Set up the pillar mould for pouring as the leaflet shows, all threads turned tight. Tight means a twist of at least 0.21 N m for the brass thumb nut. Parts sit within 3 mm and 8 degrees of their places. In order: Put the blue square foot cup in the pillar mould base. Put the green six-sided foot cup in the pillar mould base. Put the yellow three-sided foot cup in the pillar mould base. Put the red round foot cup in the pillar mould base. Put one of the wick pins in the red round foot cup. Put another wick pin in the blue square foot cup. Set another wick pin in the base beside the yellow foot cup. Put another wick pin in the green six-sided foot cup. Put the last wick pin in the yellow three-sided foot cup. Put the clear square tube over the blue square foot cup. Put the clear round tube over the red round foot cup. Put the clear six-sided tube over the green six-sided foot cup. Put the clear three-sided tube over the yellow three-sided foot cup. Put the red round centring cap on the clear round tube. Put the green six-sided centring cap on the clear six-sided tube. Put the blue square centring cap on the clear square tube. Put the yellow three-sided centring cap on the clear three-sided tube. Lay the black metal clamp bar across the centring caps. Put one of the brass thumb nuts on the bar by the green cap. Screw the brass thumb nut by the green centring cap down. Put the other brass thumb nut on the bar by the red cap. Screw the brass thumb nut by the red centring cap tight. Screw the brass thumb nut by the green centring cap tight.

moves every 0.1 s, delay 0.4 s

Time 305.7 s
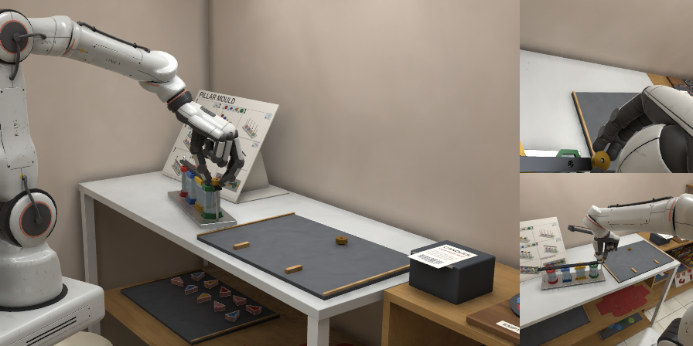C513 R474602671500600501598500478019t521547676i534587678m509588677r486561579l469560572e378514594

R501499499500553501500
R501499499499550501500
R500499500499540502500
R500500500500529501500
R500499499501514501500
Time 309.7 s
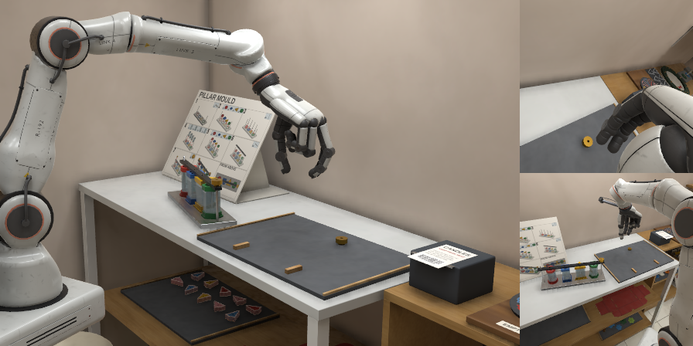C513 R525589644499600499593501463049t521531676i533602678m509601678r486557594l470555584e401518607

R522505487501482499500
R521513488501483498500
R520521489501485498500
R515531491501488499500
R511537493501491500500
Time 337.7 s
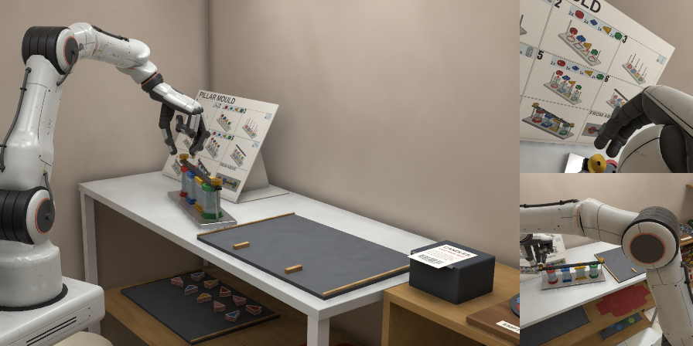C513 R447598741500600498598501520033t521539677i534593678m509594678r486557584l469558576e389523631

R501499498502473500500r500500503l500500502
R502499498501474500500l500499502
R501499498501475501500r500499502
R501498499501475501500l501499501
R501498499501474501500
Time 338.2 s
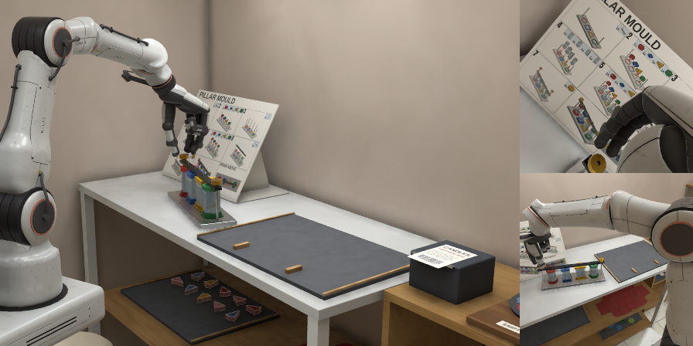C513 R447598741500600498564501577034t521539677i534594678m509594678r486558591l469557582e389518619

R501499499501473501500
R501499499501472501500
R500500499501472502500
R500500499500468502500
R501501499500466501500
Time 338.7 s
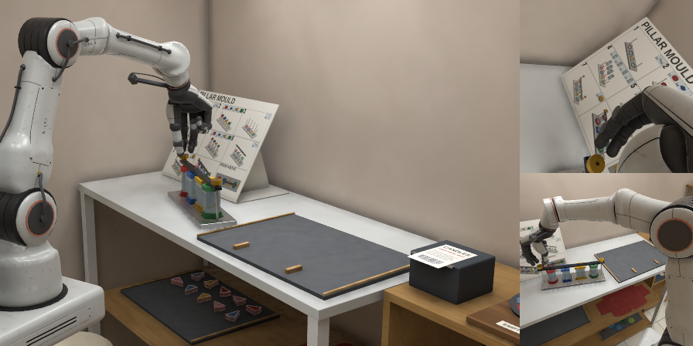C513 R447598741501600499520501598034t521539677i534594678m509594678r486557593l470555584e393519620

R501502499500464501500
R501504499499461502500
R500505500499459502500
R500506500499463502500
R500506499499469501500
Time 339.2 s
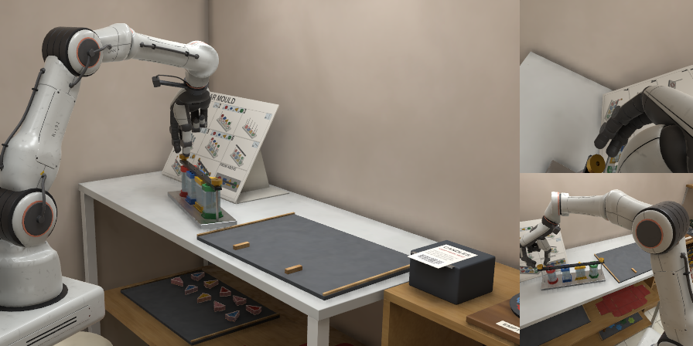C513 R447598741501600500463500593034t521539677i534594678m509594678r486557594l470555584e403525629

R500505499499481501500
hold
R499500498499499501500
hold
Rt500503500i500498500m500498500
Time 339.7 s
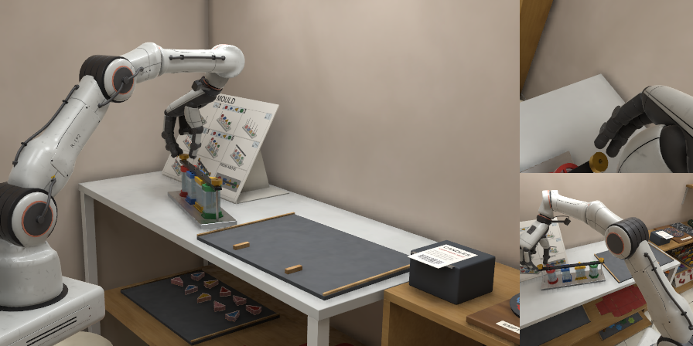C513 R448600741501600501413500549034t521539677i534594678m509594678r486557594l470555584e417542646

Rt500506500i500495500m500494500
R499499499500501500500i500495500
Rt500506500i500495500m500494500
R500499499500502500500t500504500i500495500m500495500
R500499500500510500500t501504499i500499500m500498499
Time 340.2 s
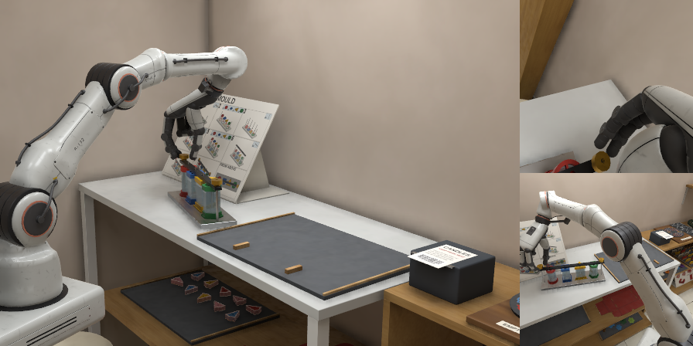C513 R448601741500600500410500543033t521539677i534594678m509594678r486557594l470555584e418545649

R500499499500520500500t501507498i499498499m500497498r500501496l500501497
R499498498500529500500t501509497m499497498r500500496l501501496
R499498498501536500500t501509497i499497499m499496498r500500496
R499498498502539499500t501510497i499495499m500494498r500500496l501501496
R499498499502539499500r500500496
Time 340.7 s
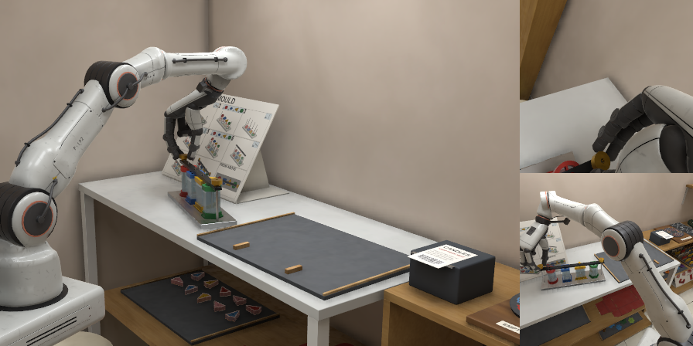C513 R448601741500600500413500549021t521545677i534587678m509587679r486557594l470555584e417542647

R499498499501538499500r500501496l500501497
R499498499501536499500r500501496l500501497
R499498499501531498500
R499498499501527498500r500501496l500501497
R499498499501526498500
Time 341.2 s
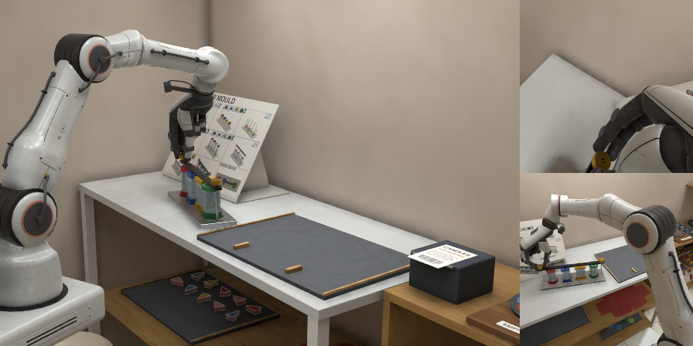C513 R448602741499600499460501591019t521546676i533587678m509587678r486557587l470557578e405527631

R499498499501526499500m499495498r499501497l500501497
R499498499500525499500
R499498499500524499500r499502498
R499498499500524498500
R499498499500525499500
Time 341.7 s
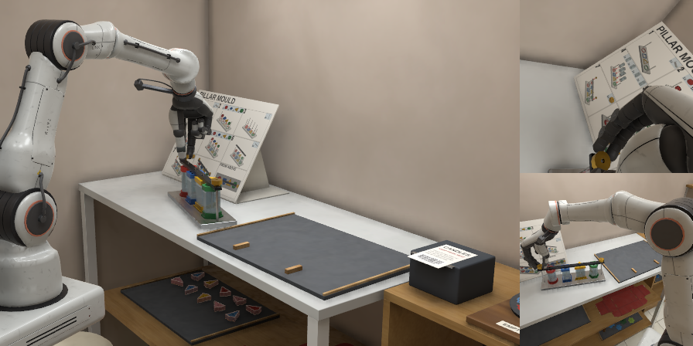C513 R447602741499600499512501599019t521546676i533587678m509587678r486558582l469559574e394520621

R499498499499526499500
R499498499499527499500
R499498500499529499500
R499498500499534499500
R500499500499542499500
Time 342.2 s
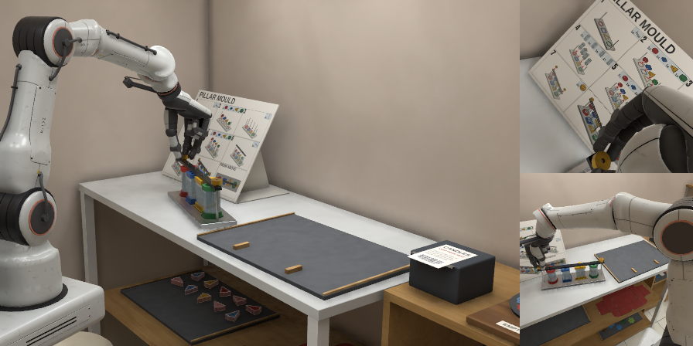C513 R447602741499600500561501580019t521546676i533587678m509587678r485560579l469559572e390518619

R500499500499545499500
R500498500499544499500
R500498500499541499500
R500499500498537500500
R500499499498529500500
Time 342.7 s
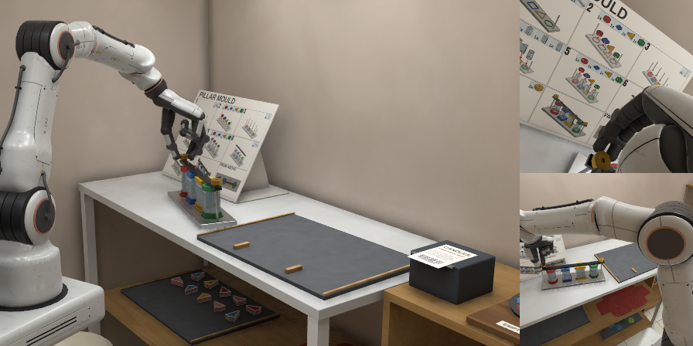C513 R447602741499600501596501529019t521546676i533587678m509587678r485560579l469559572e388521628

R500499499499516500500
hold
hold
R500498499t501506499i500497499m500497499r500501500
Rt501503499i500499499m500498499
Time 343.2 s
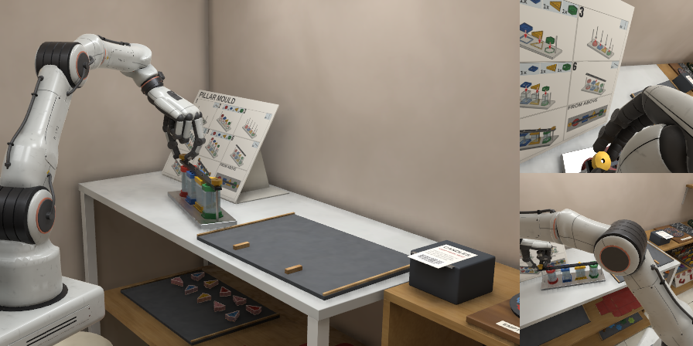C513 R447602741500600501591500459019t520546676i533587678m509587678r485560579l469559572e391534649

R500498498500501500500t500500499i499500500m500500499r500500499
R500496498500499500500t500499500i500501500m500501500r500499500
R500494499500495500500t500499500i500502500m500502500
R500492499500486500500t500498500i500502500m500502500
R500493498500476500500t500497500i500503500m500503500
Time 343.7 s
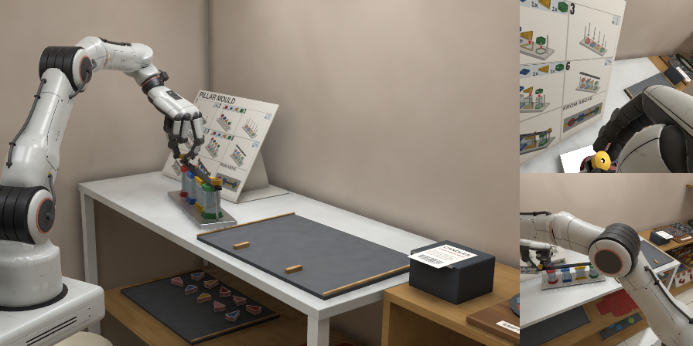C513 R447602741500600500589500455020t521546676i534587678m509587678r486561580l469559572e391535651

R500493498501467500500t500495500i500505500m500505500r500498503l500499502
R500495498501461501500r500498509l501497508
R500496498501457501500t501497500r500498507l501498506
R500498497501455500500r500499505l502497505
R500498497502458500500r500500503l501498504
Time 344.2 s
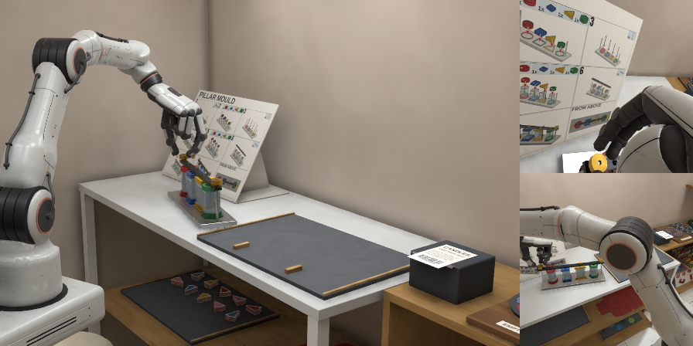C513 R447599741500600499598500481027t520543676i533591678m509591678r486560580l469559572e390530645

R501498498502464500500r500500503
R501498498502470501500r500500503
R501499498502472501500r500500503l500500502
R501499498502473500500r500500503
R501498498502475500500l500501502
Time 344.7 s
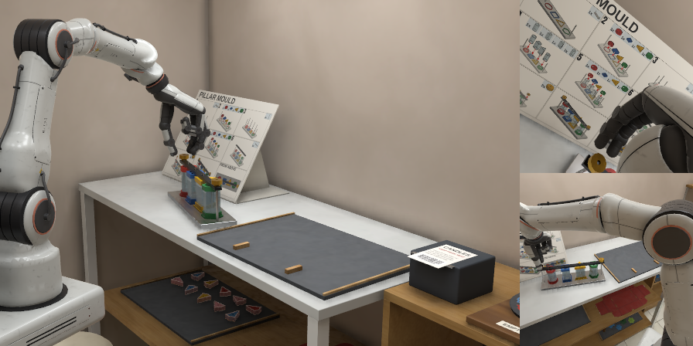C513 R447598741500600498583501556034t521539676i533594678m509594678r486557589l470555581e388520624

R501498498501475501500
R501499499501475501500
R501499499501474501500
R501499499501473501500
R501499499501473501500
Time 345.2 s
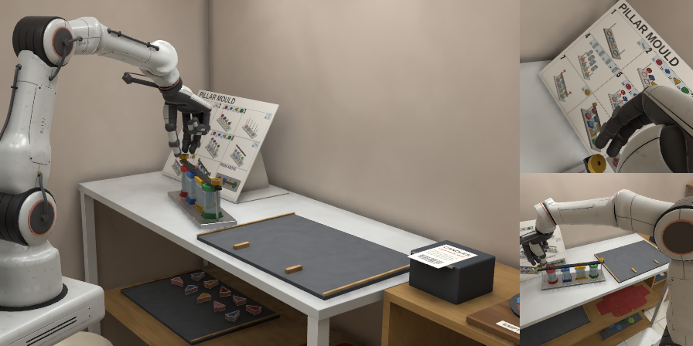C513 R447598741501600499543501590034t521539676i533594678m509594678r486557593l470555584e390518618

R501499499500472502500
R501500499500468502500
R501501499500465501500
R501502499500464501500
R501503499500462502500
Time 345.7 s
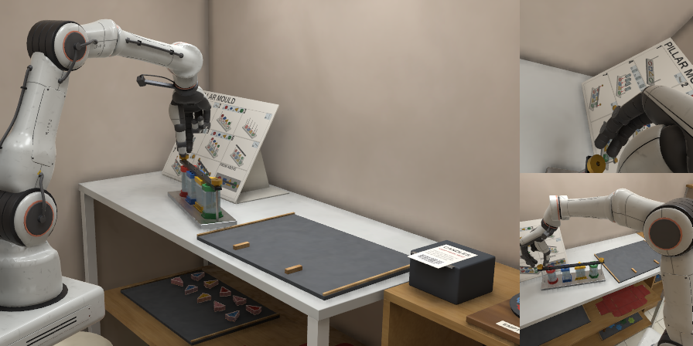C513 R447598741501600500494500600034t521539676i533594678m509594678r486557593l470555585e396520622

R501506499499460502500
R501507500499464501500
R500506500499470501500
R499504499498482502500
R499502499498493502500
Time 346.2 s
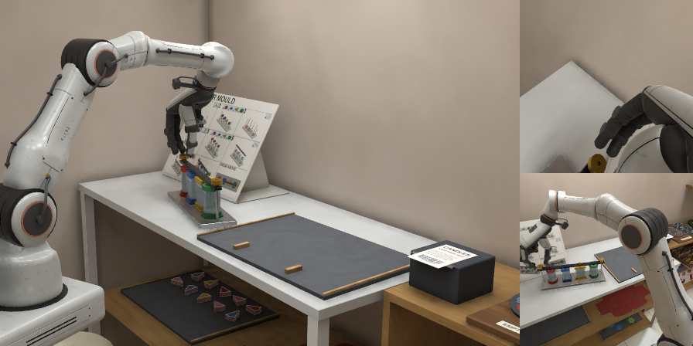C513 R448599741501600501432500573034t521539676i533594678m509594678r486557593l470555585e409530636

hold
hold
hold
hold
R500499499500501500500t500503500i500495500m500496500
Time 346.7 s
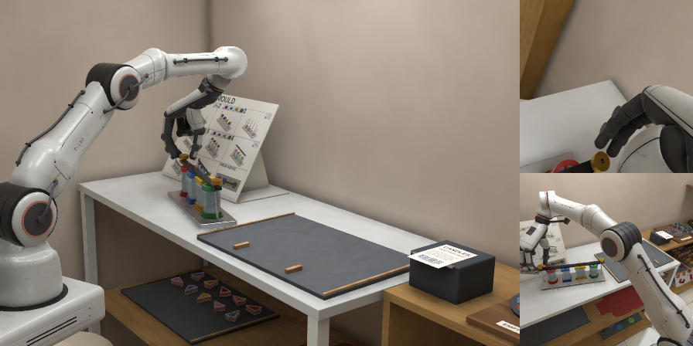C513 R448601741500600500410500543034t521539676i533594678m509594678r486557593l470555585e418545649

Rt500509500m500495500
R500499499500501499500i500495500m500495500
R500499499500503499500t500503500i500495500m500495500
R499499499501512500500t500499500i500498500m500499500
R499499499501522500500t500502499i500499499m500499499l501500499
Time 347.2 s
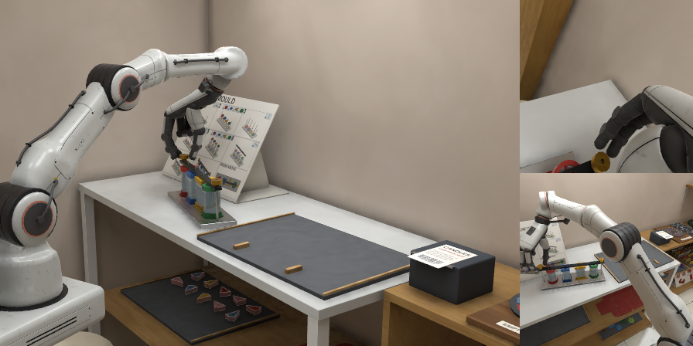C513 R448601741500600500410500544030t521540676i534592678m509592678r486557593l470555585e419545649

R500498498501531500500t501508498i500498499m500498499r500501496l501501497
R500498498501537500500t501511497m500497498r500500496l501501496
R499498498501538500500t502509498i499497499r500500496
R499498499501539499500t502508498i499496499m500497499r500500496l501501496
R499498499501538498500r500500496
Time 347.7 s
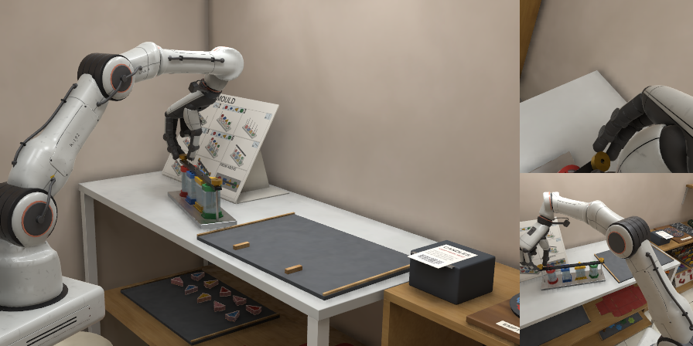C513 R448602741500600499423501563022t521544676i534588678m509588677r486557593l470555584e415539644

R498498499502534498500r500501496l500501497
R499498499502530499500r500501496l500500497
R499498499501527499500t503508498m500496499r499501496l500501497
R499498499500526498500
R499499499500526498500r499501497l500501497
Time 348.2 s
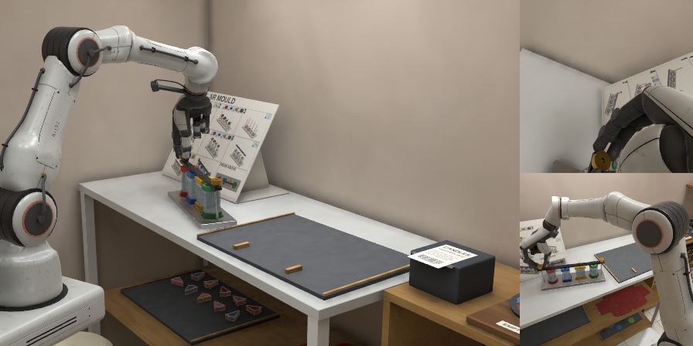C513 R447602741499600498483501598019t520546676i534587678m509587677r486557586l470557578e402524628

R499499499500525499500
R499498499500524499500
R499499500500524499500i499496499r500502499l500501499
R499499500500525499500
R499499500500527499500
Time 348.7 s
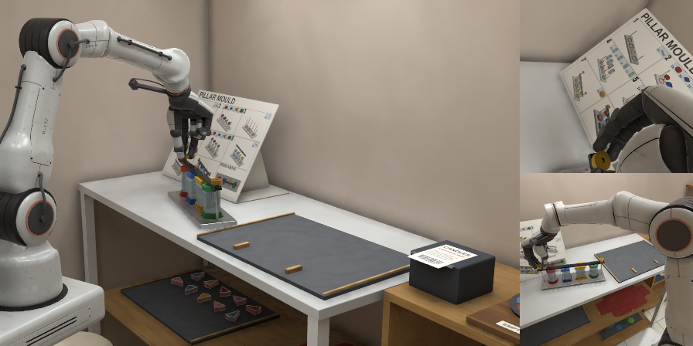C513 R447602741499600499533501594019t521546676i534587678m509587677r486559581l469559574e393519620

R499499500499528499500
R499498500499530499500
R499499500499536499500
R499499500499543499500
R500499500499545499500
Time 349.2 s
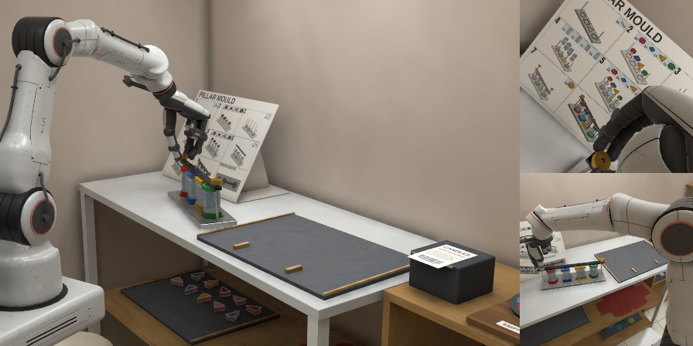C513 R447602741499600500573501568019t521546676i534587678m509587677r486560580l469560572e389519620

R500499500499543499500
R500499501498541499500
R500499500498535500500
R500499500499526500500
R500499500499513500500
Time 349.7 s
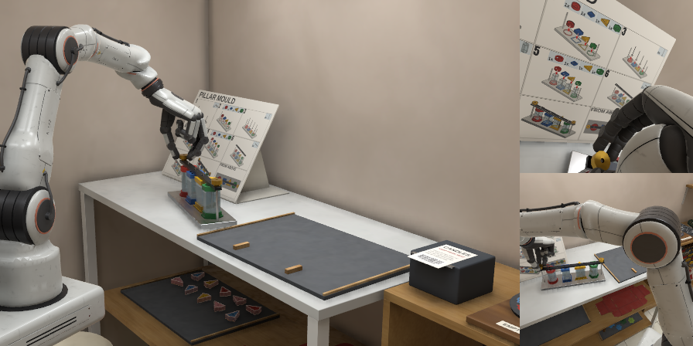C513 R447602741499600501600501500019t521546676i534587678m509586677r486560580l469560572e389524633

hold
hold
hold
R501498499500501500500t502507498r500501499
Rt501503499i500499499m500499499
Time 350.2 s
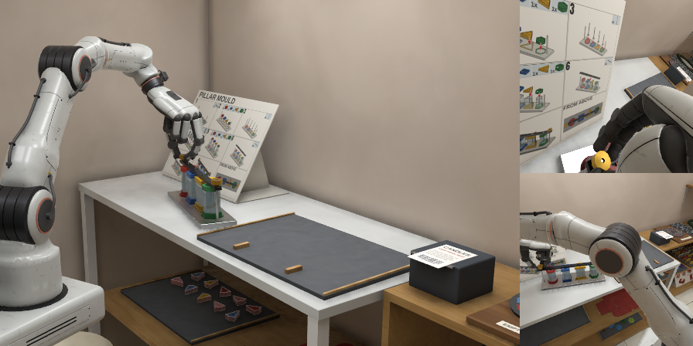C513 R447602741500600501589500455019t521546676i533587678m509587678r486560580l469560572e391535650

R501496498500499500500t500499500i500501500m500501500r500499500
R500494498500495500500r500499500
R500492499500486500500t500499500i500502500m500502500
R500492499500476500500t500498500i500503500m500503500
R500493498501467500500t500496500i500505500m500505500r500500501l500500501
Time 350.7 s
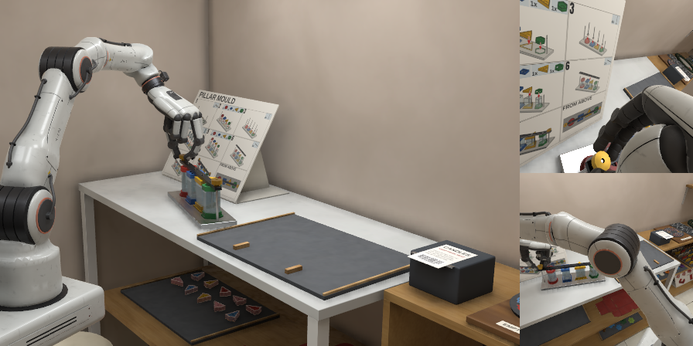C513 R447602741500600500589500455020t521546676i534588678m509587677r486561579l469560572e391536651

R500495497501460501500t500496500m500505500r500499502l500499502
R500496497501456501500t500496500r500498509l501497507
R500498498501455500500i500501500r500498507l501498505
R500498498502458500500l501498507
R500498498502464500500r500500503l501499506
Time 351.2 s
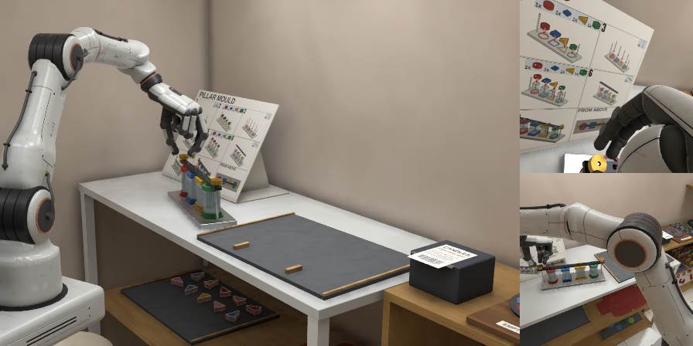C513 R447599741500600499600500495028t521542676i534592678m509592678r486560580l468560573e389528641

R501498497502470501500r500500503l501498504
R501499498502473501500r500500503l500500502
R501499498502474501500r500500503l500500502
R501499498501474501500r500500503
R501499498501475501500
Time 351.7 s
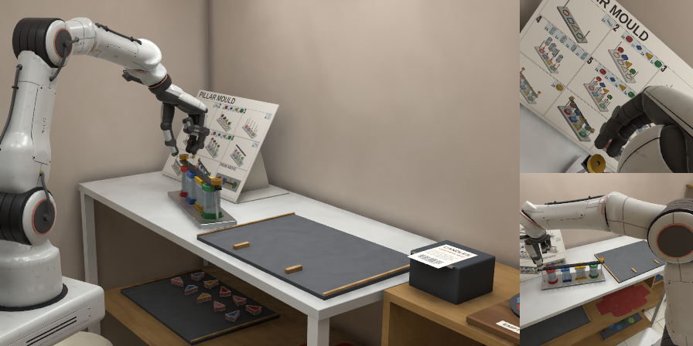C513 R447598741501600498575501566033t521539676i534594678m509594678r486558589l470556583e389519622

R501499499501475501500
R501499499501474501500
R501499499501473501500
R501499499501473501500
R500499499501471501500
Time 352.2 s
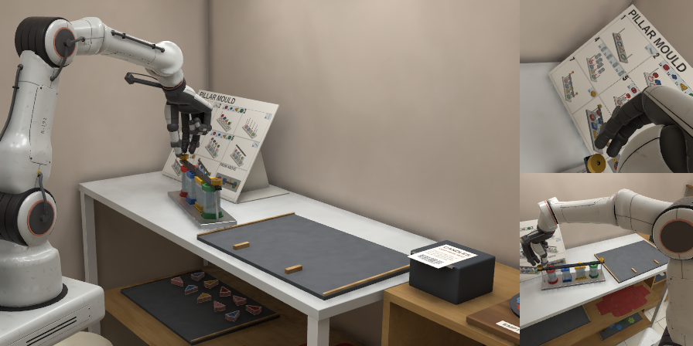C513 R447598741500600498534501594033t521539676i534594678m509594678r486557593l469556585e391519619

R500500499500468501500
R501501499500466502500
R501502499500464502500
R501504499500462502500
R500505499499459501500
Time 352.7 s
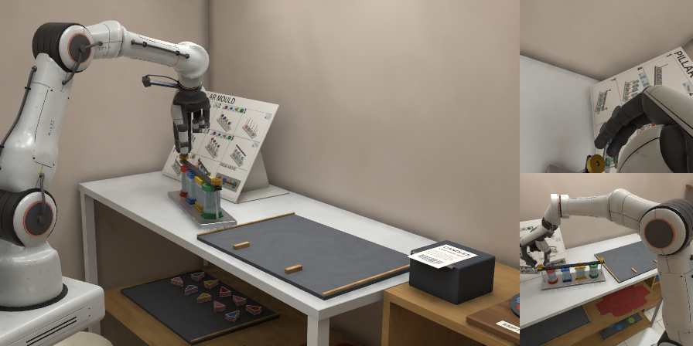C513 R447598741502600500481501598033t521539676i534594678m509594678r486557593l469556585e398522624

R500506500499463501500
R500506500499470502500
R500505499498482502500
R499502499498493501500
R499500499
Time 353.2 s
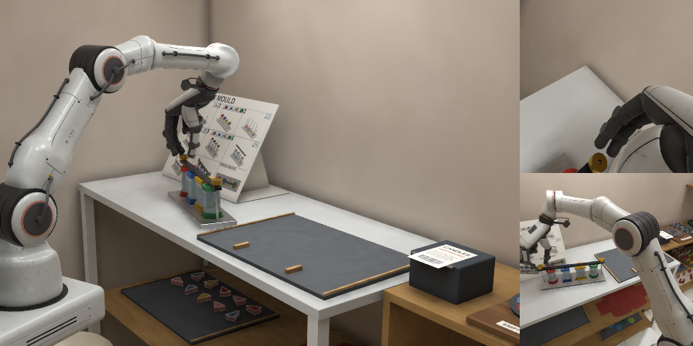C513 R448600741502600501422501562033t521539676i534594678m509594678r486557593l469556585e412534640

hold
hold
hold
Rt501503500i500496500m500496500
R500499499500501500500t501509500m500491500
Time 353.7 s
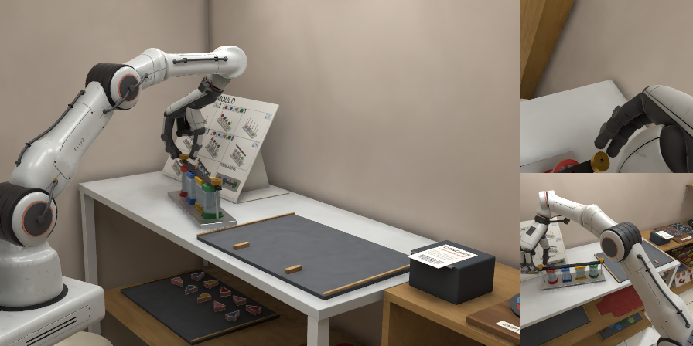C513 R448601741500600500410500543033t521539676i534594678m509594678r486557593l469556585e418545649

Ri500496500m500496500
R500499499500503500500t500503500i500496500m500495500
R499499499500512500500t500497500i500496500m500501500
R499499499501522500500i500495500
R500498498501531500500t500504500i500500499m500500499l501500499
R500498498501538499500t501508499i499499499m500497499r500500497l501500496
